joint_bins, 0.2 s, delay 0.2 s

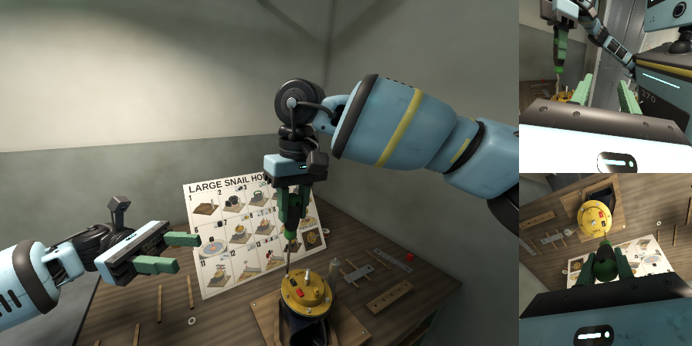R joints 142 15 -87 73 -71 104 -140, 542 -66 265, 0 1 -100, -35 94 1, 32. L joints 99 55 -72 101 1 64 -92, 454 124 248, -30 -93 20, -95 30 0, 46. Torso joints 377. Base. Camera 218 0 470, 94 0 -34, 0 -100 0

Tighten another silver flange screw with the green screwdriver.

126 128 126 131 126 126 136 0 128 128 128 128 128 128 128 107 128 128 128 128
